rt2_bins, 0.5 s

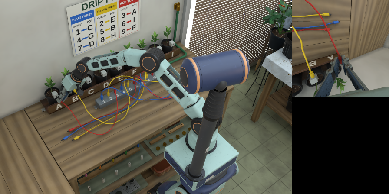R 658 419 174, 29 44 -85, -23 90 38, 13. Base. Camera -536 780 1486, 54 -41 -73, -58 -82 4

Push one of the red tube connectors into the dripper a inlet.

0 148 128 101 137 139 88 255 128 128 128
